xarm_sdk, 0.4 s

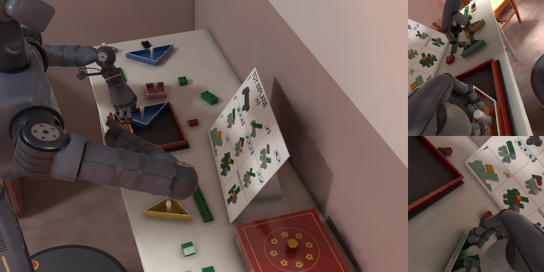R 373 12 47, 0 -1 -100, 99 17 0, 21, tips 15 28 124, 24 65 125, 6 65 125, -10 40 66, -22 39 60. L 337 275 58, 1 -5 -100, -28 96 -5, 16, tips 15 -30 124, 24 -60 126, 6 -61 125, -11 -43 56, -22 -41 51. Camera 108 -1206 1304, 25 70 -67, 94 -33 1
right.set_servo_cartesian([372.8, 12.1, 46.8, 179.8, 0.4, 99.8])
right.set_gripper_position(190)
right.move_thumb(15.3, 28.3, 124.1)
right.move_index(24.1, 64.6, 125.2)
right.move_middle(5.9, 65.0, 124.9)
right.move_ring(-10.0, 39.8, 65.9)
right.move_little(-21.6, 38.9, 60.1)
left.set_servo_cartesian([336.6, 274.5, 57.9, -176.9, -0.5, -163.9])
left.set_gripper_position(140)
left.move_thumb(14.7, -29.9, 124.3)
left.move_index(24.2, -60.1, 125.9)
left.move_middle(6.0, -61.3, 125.4)
left.move_ring(-10.5, -42.6, 56.1)
left.move_little(-22.1, -41.4, 51.2)

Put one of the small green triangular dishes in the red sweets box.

right.set_servo_cartesian([372.9, 12.3, 45.7, 179.8, 0.4, 99.8])
right.set_gripper_position(96)
right.move_thumb(15.4, 32.4, 124.1)
right.move_index(24.1, 57.2, 125.2)
right.move_middle(5.9, 58.6, 124.9)
right.move_ring(-10.0, 39.9, 65.7)
right.move_little(-21.4, 38.9, 60.2)
left.set_servo_cartesian([339.2, 279.1, 86.7, -176.9, -0.5, -161.9])
left.set_gripper_position(314)
left.move_thumb(14.7, -21.9, 124.3)
left.move_index(24.2, -72.0, 124.9)
left.move_middle(6.0, -72.2, 125.4)
left.move_ring(-9.4, -38.4, 62.5)
left.move_little(-21.3, -39.0, 58.0)
